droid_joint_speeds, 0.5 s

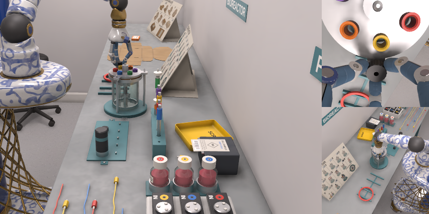R joints -87 46 -73 117 52 60 167, 399 209 193, 0 -1 -100, -100 0 0, 23, tips 0 -19 148, 19 11 147, -16 9 148. Torso joints 579. Base. Camera 702 -1297 668, -7 91 -41, 100 9 3

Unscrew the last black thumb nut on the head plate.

[0.12, -0.24, 0.27, 0.00, -0.28, -0.21, -1.14, 0.96, 0.000, 0.030, -0.012, -0.037, -0.019, -0.020, 0.026, -0.013, -0.019, 0.000, 0.000, 0.000, 0.000]
